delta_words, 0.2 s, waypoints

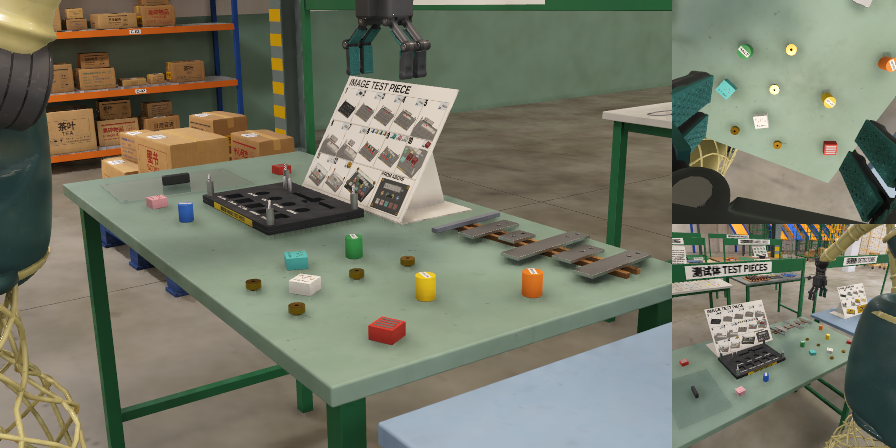R 76 133 1336, 0 100 0, 64 0 -77, 112. Base. Camera 466, -1 27 96, 100 3 0

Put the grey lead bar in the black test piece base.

R right 8 down 15 away 13 B500500500
